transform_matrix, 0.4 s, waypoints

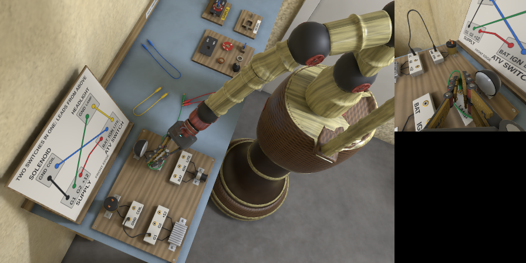R 506 440 971, 38 72 -58, 89 -45 3, 9. Base. Camera 368 780 2127, 3 -41 -91, -90 -40 15
matrix: 0.242 0.891 0.385 0.506 0.529 -0.454 0.717 0.440 0.813 0.030 -0.581 0.971; gripper: 0.009
base: 0.000 0.000 0.000

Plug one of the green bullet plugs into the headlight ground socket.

matrix: 0.243 0.891 0.384 0.500 0.530 -0.453 0.716 0.429 0.812 0.030 -0.583 0.969; gripper: 0.000
